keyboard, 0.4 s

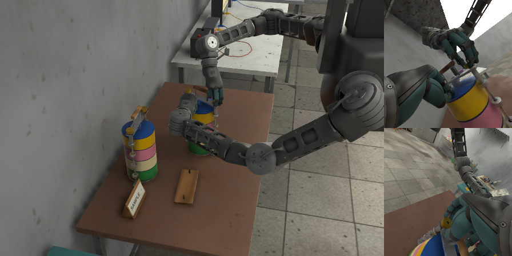R 86 850 1383, 0 100 0, 18 0 -98, 27, tips 15 26 124, 24 68 125, 7 68 125, -10 41 58. L -4 889 1386, 12 73 67, -13 68 -72, 0, tips 15 -46 120, 24 -49 125, 6 -52 126, -10 -41 63. Base. Camera 1125, -1 58 81, 100 1 0

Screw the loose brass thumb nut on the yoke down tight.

R> q2 ring 0 -1 4
